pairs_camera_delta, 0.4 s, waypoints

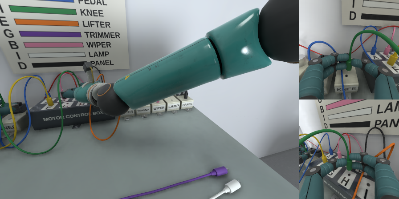R -242 -38 422, -71 -16 68, 69 -30 65, 6, tips 0 -13 129, 12 8 131, -12 12 131. L -447 16 379, -18 -29 94, 98 -6 16, 6, tips 0 13 129, 12 -8 131, -12 -12 131. Base. Head -7 25. Camera 1063, 0 -91 -42

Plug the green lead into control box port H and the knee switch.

R: position x=-3 y=+0 z=+1 rotation rx=-0.2 ry=-0.1 rz=+0.0 grip=-6 thumb thumb_x=+0 thumb_y=+12 thumb_z=-7 index index_x=+0 index_y=-11 index_z=-6 middle middle_x=+0 middle_y=-11 middle_z=-6 | L: position x=-1 y=+0 z=+1 rotation rx=-0.2 ry=-0.2 rz=+0.1 grip=-6 thumb thumb_x=+0 thumb_y=-13 thumb_z=-8 index index_x=+0 index_y=+11 index_z=-6 middle middle_x=+0 middle_y=+12 middle_z=-7 | base forward=+0 left=+0 turn_left=+0.0 | head pan=+0.1 tilt=+0.0
